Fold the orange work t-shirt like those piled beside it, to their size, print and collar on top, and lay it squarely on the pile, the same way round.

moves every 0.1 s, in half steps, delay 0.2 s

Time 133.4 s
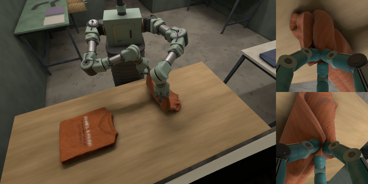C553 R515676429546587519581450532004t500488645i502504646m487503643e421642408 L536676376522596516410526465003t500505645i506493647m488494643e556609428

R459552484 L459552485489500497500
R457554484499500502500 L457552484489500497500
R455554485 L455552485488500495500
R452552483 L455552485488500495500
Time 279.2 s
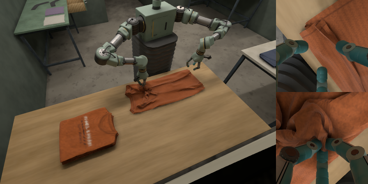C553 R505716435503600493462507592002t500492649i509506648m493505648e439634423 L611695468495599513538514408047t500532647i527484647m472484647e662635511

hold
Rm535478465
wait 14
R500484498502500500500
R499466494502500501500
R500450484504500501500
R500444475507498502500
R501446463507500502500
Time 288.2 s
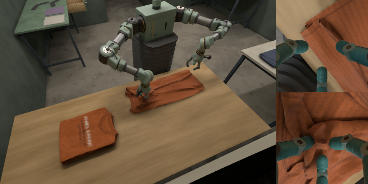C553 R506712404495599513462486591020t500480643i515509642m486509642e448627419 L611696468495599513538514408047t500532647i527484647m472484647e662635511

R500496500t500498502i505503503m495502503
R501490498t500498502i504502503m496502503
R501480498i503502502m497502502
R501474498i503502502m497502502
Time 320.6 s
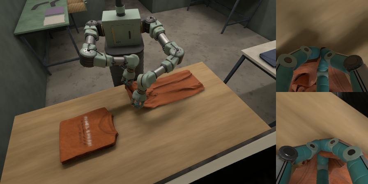C553 R472701424472596499588526540000t500493647i506500647m491506648e425622406 L492700372476597490411474463000t500504647i509493648m493497647e557636426

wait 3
Li462523464
hold
hold
R501492504499500502500 L503490503499500504500
R505480505496500507500 L507480504496500507500
R510468508495498512500 L512468507495500512500
R514462507493498514500 L515462509493500514500
R515462509493498514500 L513460509494500516500
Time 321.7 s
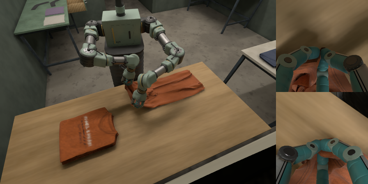C553 R472699424471596499588527540000t500493647i506500647m491506648e426621406 L493699372475596489411473463000t500504647i509493648m493497647e558636427

R512466505495500514500 L512466507495500514500
R508476506496500509500 L507476504
Rt500530478
hold
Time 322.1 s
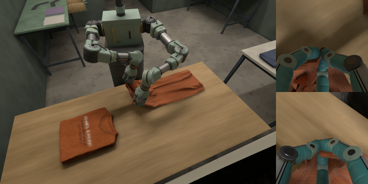C553 R474693425464593495585535539000t500493647i506500647m491506648e433615408 L495693373467594486414465464000t500504647i509493648m493497647e564635430

hold
hold
hold
hold
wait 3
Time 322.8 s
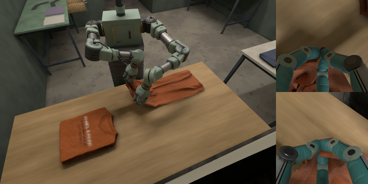C553 R475692425462592494584537539000t500493647i506500647m491506648e435613408 L495692373466593486414463465000t500504647i509493648m493497647e565635431

B499504500
B497513500
B494523500
B491533500
B489542500
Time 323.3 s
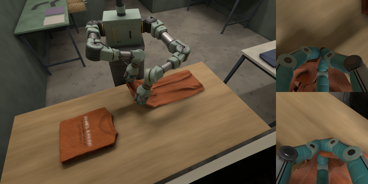C553 R477692426462592495584537539000t500493647i506500647m491506648e437613409 L498692374466593486414463465000t500504647i509493648m493497647e568635432

B487549499
L503500503 B485554499
B484559499
B484562500
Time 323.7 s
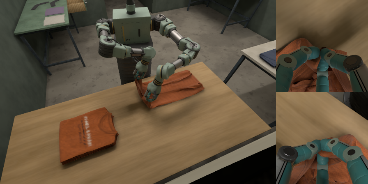C553 R495692434462592495584537539000t500493647i506500647m491506648e453613416 L516692382466593486414463465000t500504647i509493648m493497647e584635438

B483563500
B483562500
B484559499
B486555500
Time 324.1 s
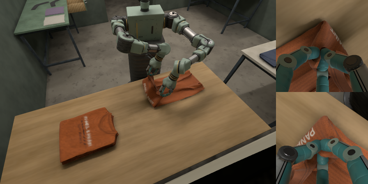C553 R521692444462592495584537539000t500493647i506500647m491506648e478613426 L542692392466593486414463465000t500504647i509493648m493497647e609635448

B487550500
B489543500
B491534500
B493525500
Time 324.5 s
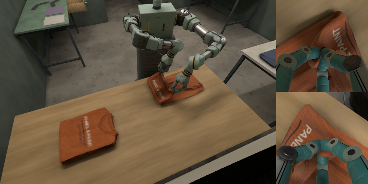C553 R543692453462592495584537539000t500493647i506500647m491506648e501613435 L564691401465593486414463465000t500504647i509493648m493497647e632635457

B496515500
hold
hold
hold
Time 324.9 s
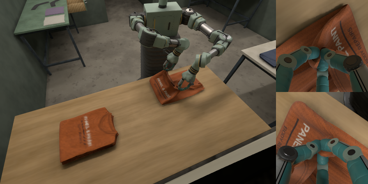C553 R552692456462592494584538539000t500493647i506500647m491506648e511613439 L573691405465593486414463465000t500504647i509493648m493497647e643635461

hold
hold
hold
hold
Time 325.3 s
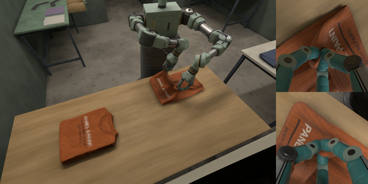C553 R552692456462592495584537539000t500493647i506500647m491506648e512613439 L572691404466593486414463465000t500504647i509493648m493497648e643635461

hold
hold
hold
hold
B498506500
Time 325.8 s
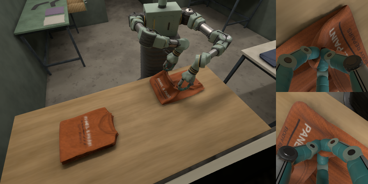C553 R552692456462592495584537539000t500493647i506500647m491506648e512613439 L573691404466593486414463465000t500504647i509493648m493497648e643635462

B495518500
R503500503 B491531501
B488542502
B486550502
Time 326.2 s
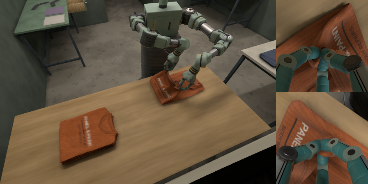C553 R555692458462592495585537539000t500493647i506500647m491506648e515613441 L576692406466593486414464465000t500504647i509493648m493497648e646635463

B485555501
B484557501
B484556501
B485552502
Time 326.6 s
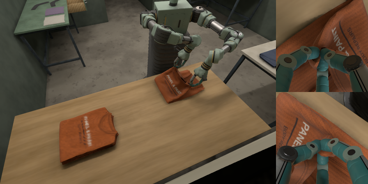C553 R578692467462592494584537539000t500493647i506500647m491506648e535613449 L599691415466593486414463464000t500504647i509493648m493497648e666635471

B487545502
B490536501
B493525500
B497512500
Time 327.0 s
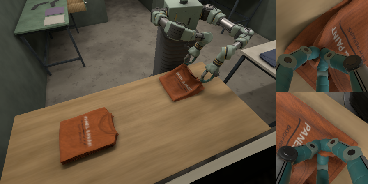C553 R599692476461592494584538540000t500493647i506500647m491506648e557613458 L620691424465593486415463464000t500504647i509493648m493497648e687635481

hold
hold
L496500501
hold
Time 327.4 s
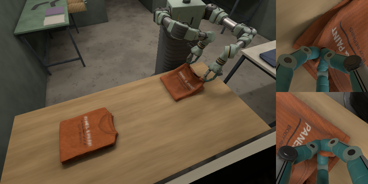C553 R602692477462592494584537540000t500493647i506500647m491506648e563613460 L624692426466593486414463464000t500504647i509493648m493497648e694635483

hold
hold
hold
R507510504499500502500 L507510504497500505500
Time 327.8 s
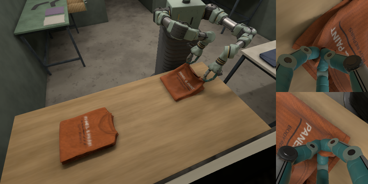C553 R603692477462592494584537540000t500493647i506500647m491506648e563613460 L624691426466593486414463464000t500504647i509493648m493497648e694635484

R516520506497500505500 L518520506496500509500
R527532510494500510500 L529534509494500516500
R533540510493500512500 L533542510492500518500
R536548512491498513500 L536548512489500523500
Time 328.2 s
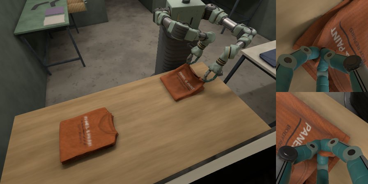C553 R604693478460592493583539539000t500493647i506500647m491506648e565614461 L625693426463592485415460465000t500504647i509493648m493497648e695636485

R533552510491498515500 L536552512488500526500
R532556511491498515500 L534558512488500528500
R527558510489498515500 L532560511488500528500
R525558508489498515500e566552531 L527560510488500528500
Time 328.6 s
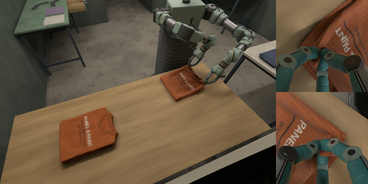C553 R609700479454588489580547538000t500493647i506500647m491506648e575618464 L631700427452586480421448467000t500504647i509493648m493497648e703645492

R521556509489498515500e555558530 L523558509488500526500e519546536
R516552508491498515500e546558528 L518552508489500523500e515558544
R510544508493500512500e539550525 L514544507491500521500
R505532505494500508500e520536516 L510532506
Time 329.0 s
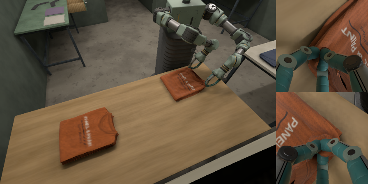C553 R613709480446583484575555536000t500493647i506500647m491506648e586626469 L635709428440576475429435471000t500504647i509493648m493497648e708655500

hold
hold
hold
L497502503
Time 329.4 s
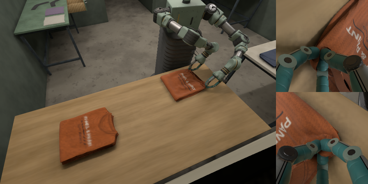C553 R614714480443580482572560534000t500493647i506500647m491506648e590632472 L636714429435571473435429473000t500504647i509493648m493497648e709661505

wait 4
L496500501
hold
hold
Re498508499
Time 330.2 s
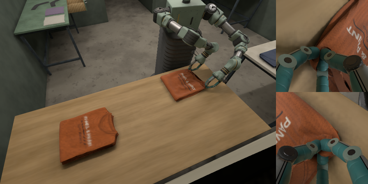C553 R614714480443580482572560534000t500493647i506500647m491506648e590632472 L636714429435571473435429473000t500504647i509493648m493497648e709662505

Re488524495
Re482540492
Re480548493
Re476554494
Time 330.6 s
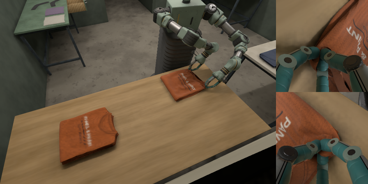C553 R614714480443580482572560534000t500493647i506500647m491506648e590633472 L636714429435571473435429473000t500504647i509493648m493497648e709662505

Re476554496
R499502502500500502500e486550501 L499500502
R505504505e502534508 L505504505497500503500
R513506509499500504500e516522515 L512506507496500507500
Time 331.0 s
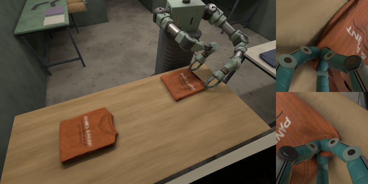C553 R614714480443580482572560534000t500493647i506500647m491506648e586641470 L636714429435571473435429473000t500504647i509493648m493497648e709662505

R522510513497500505500 L521510511495500512500
R526512514498498507500 L526512512493500514500
R526510514498498507500e532524529 L528514512494500516500
R524510513e519538526 L525512510493498514500
